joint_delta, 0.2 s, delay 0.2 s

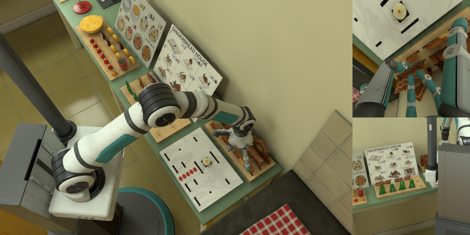R joints -27 53 86 0 40 -11, 609 277 137, 3 2 -100, 79 61 3, 22, tips 0 -19 146, 109 -35 132, 11 15 147, -11 15 147, -109 -35 133. Torso joints 865. Base. Camera 463 -302 1370, -9 50 -86, 99 9 -6

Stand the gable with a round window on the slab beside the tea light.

R517596265505628481488t500504499i503499497m497496498r503496498l497499497 B500500500
